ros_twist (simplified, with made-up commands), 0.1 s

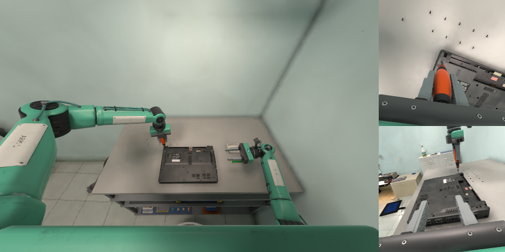R 526 -228 119, -1 99 -12, 100 1 0, 50. L 619 164 128, 0 0 -100, 19 -98 0, 26. Base. Head 0 46. Camera 137 0 760, 69 0 -72, 0 -100 0

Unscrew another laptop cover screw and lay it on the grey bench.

right_twist: {linear: {x: 0.000, y: 0.000, z: 0.000}, angular: {x: 0.00, y: 0.00, z: 0.00}}
right_gripper: {position: 0.050}
left_twist: {linear: {x: -0.004, y: 0.000, z: 0.000}, angular: {x: 0.00, y: 0.00, z: -2.23}}
left_gripper: {position: 0.000}
cmd_vel: {linear: {x: 0.000, y: 0.000}, angular: {z: 0.00}}
head: {pan: 0.00, tilt: 0.00}
